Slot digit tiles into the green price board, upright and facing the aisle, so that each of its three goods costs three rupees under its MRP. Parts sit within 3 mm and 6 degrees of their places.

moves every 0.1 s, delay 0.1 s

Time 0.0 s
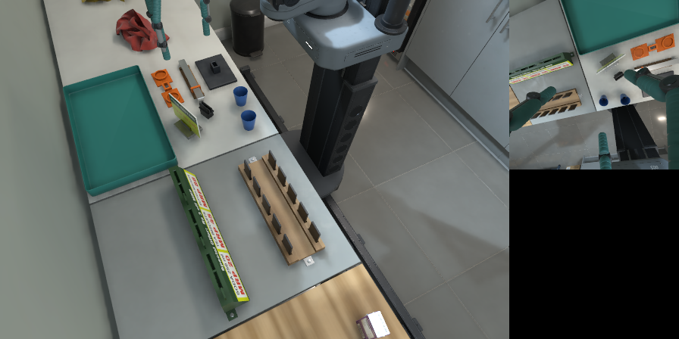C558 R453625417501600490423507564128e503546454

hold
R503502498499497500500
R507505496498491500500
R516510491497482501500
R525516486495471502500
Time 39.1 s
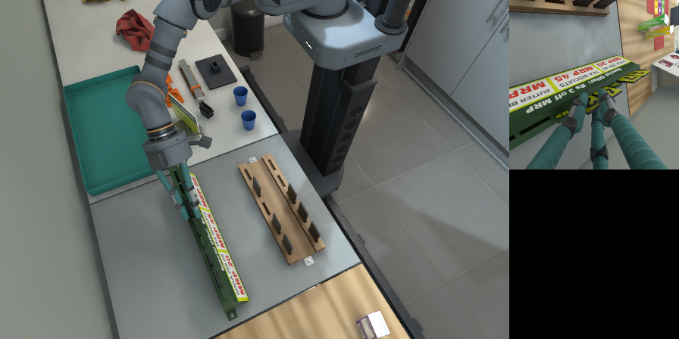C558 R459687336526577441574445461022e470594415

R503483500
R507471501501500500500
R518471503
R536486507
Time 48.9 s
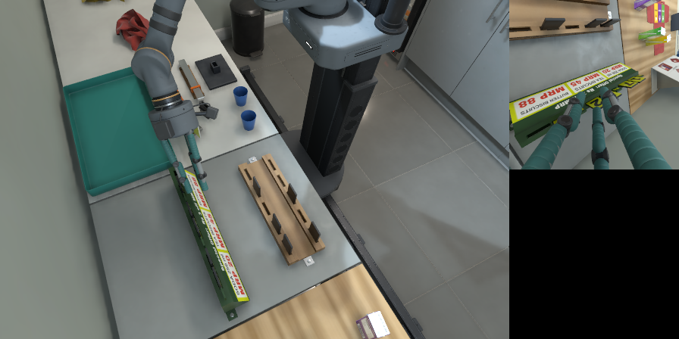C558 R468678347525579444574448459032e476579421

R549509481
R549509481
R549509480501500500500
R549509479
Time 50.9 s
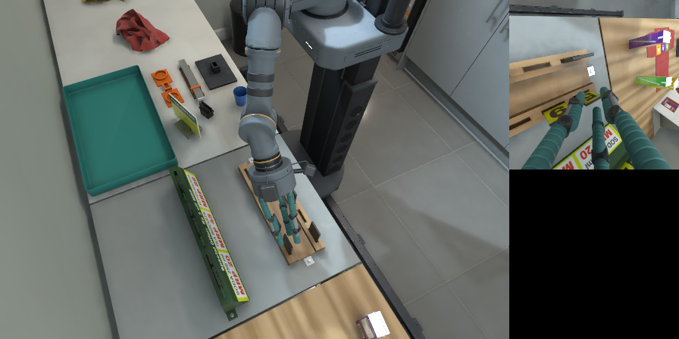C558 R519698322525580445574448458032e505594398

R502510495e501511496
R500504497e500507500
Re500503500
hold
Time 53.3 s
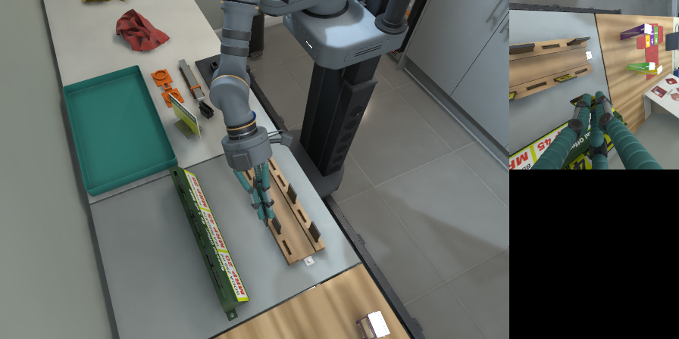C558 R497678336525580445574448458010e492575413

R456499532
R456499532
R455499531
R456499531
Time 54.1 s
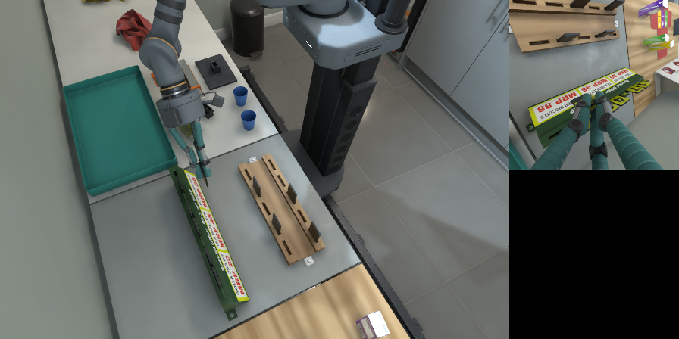C558 R461677362525580445574448458010e469576433

R460508511
R471509501
R483507496
R493504496
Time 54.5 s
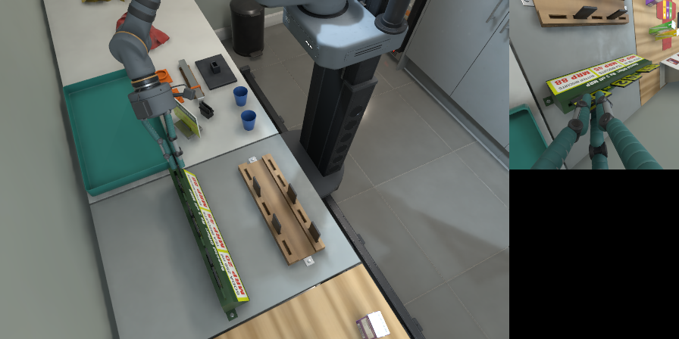C558 R446680366526580445574447458010e461583434

hold
hold
hold
R500501500
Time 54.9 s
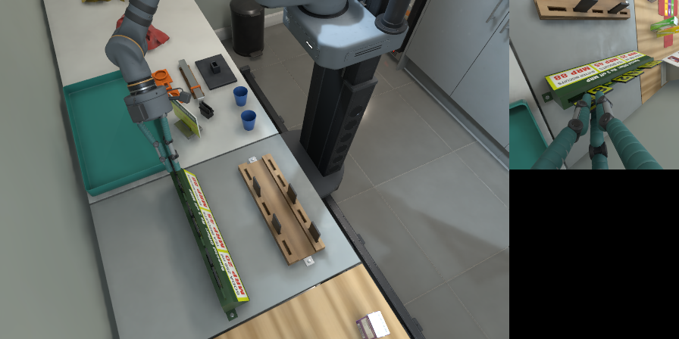C558 R445681365525580445574448458010e461583434

R501503500499501501500
R500504500
R500505500
R500506500
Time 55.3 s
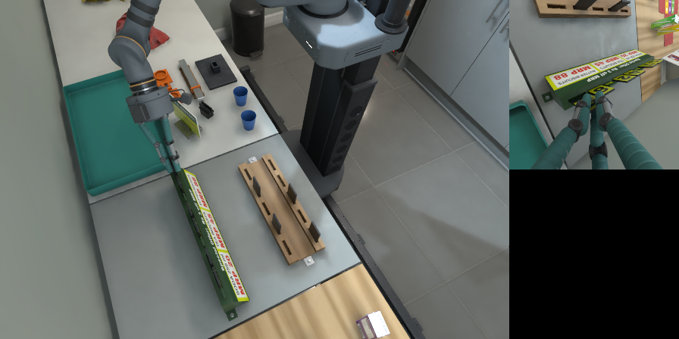C558 R445682366524580444575448458010e461584434

R500506499
R500505500
R500504500
R500505500
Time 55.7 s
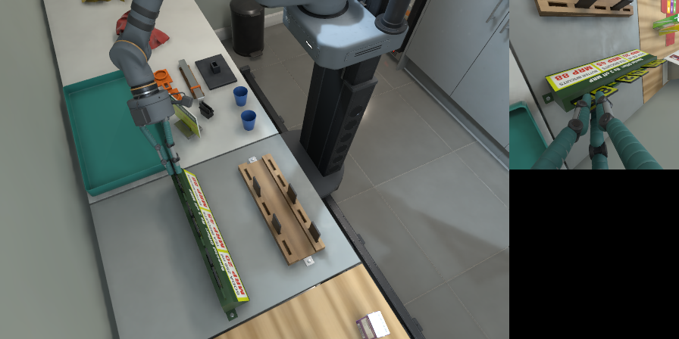C558 R445685365524580444574448458010e460585434

R500505500
R500505500
R500505500
R500504500
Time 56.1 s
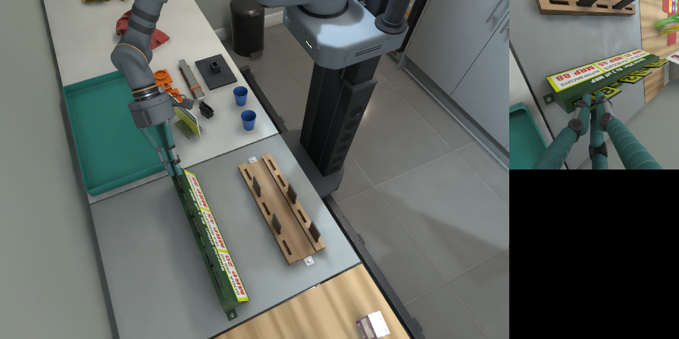C558 R445687365524580444574448458010e460587433

R500502500
hold
hold
R500501500500500500512
hold
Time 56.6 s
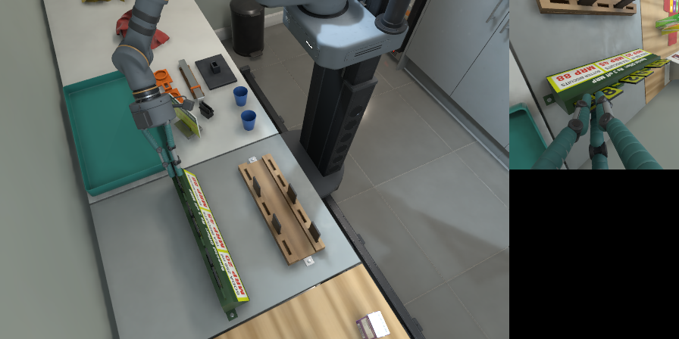C558 R445688365524580444575448458012e460587433

hold
hold
R500497500500500500518
R500492500
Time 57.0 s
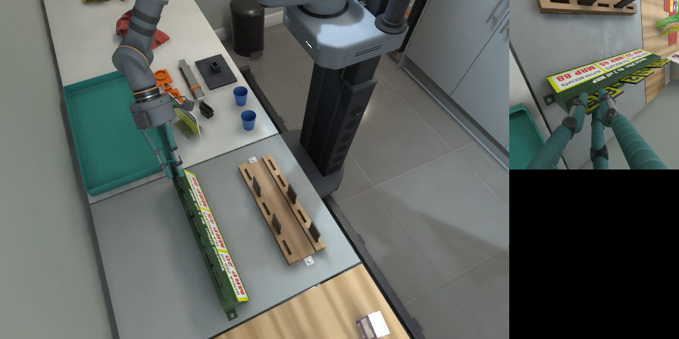C558 R445687365524580444575448458026e460587433

R500484500
R501474500
R508468500500499500540
R521467499500499500540
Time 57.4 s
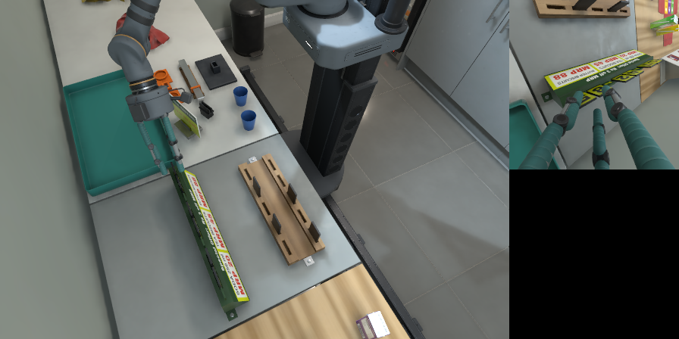C558 R446677365524580444575448458044e463580435

R534472498501500500540
R543480498501500499540
R544487499500500499540
R539490499500500500540
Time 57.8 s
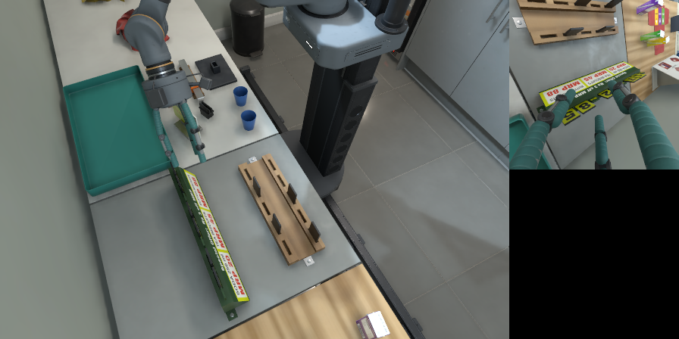C558 R463668365524580445575449458077e474568437

R530492500500499500540
R521495499500499499540
R512498499500500499533
R505499500
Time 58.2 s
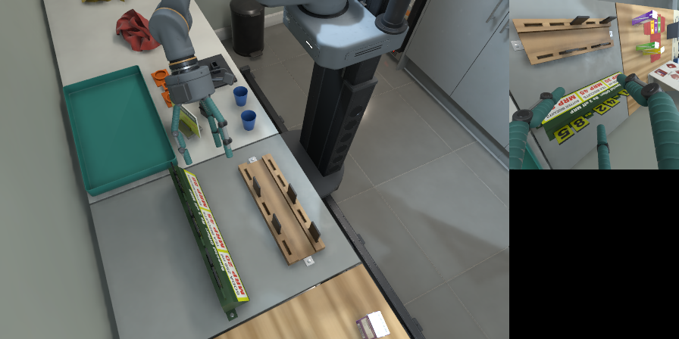C558 R473665364523580444575449458113e480564437

hold
hold
hold
hold
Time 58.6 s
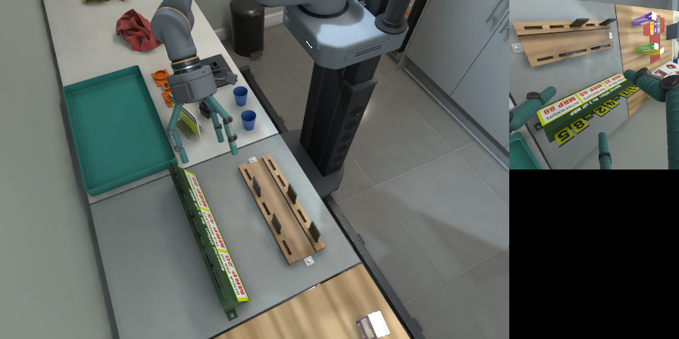C558 R473665365524580445575448458128e480563438

hold
hold
hold
hold
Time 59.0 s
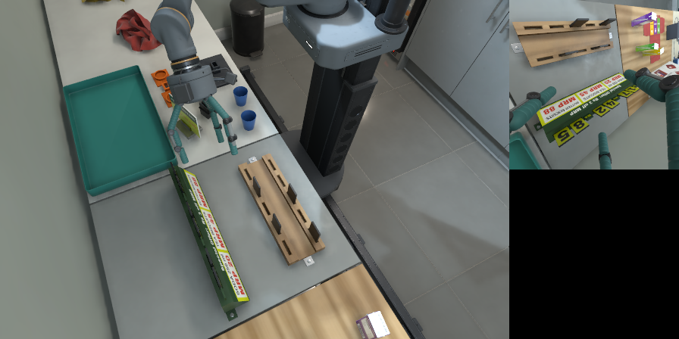C558 R473665365524580445575448458128e480564438

hold
hold
hold
hold
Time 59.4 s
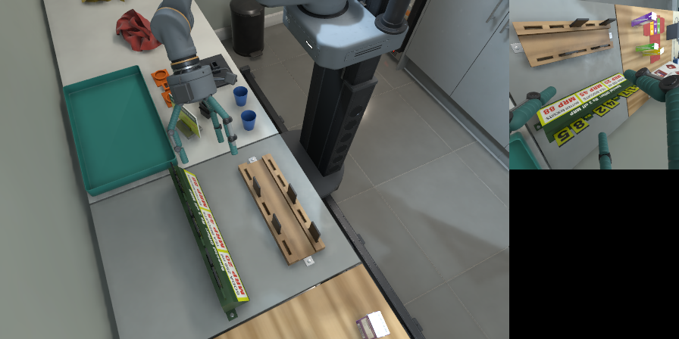C558 R473665365524580445575448458128e480564438

done
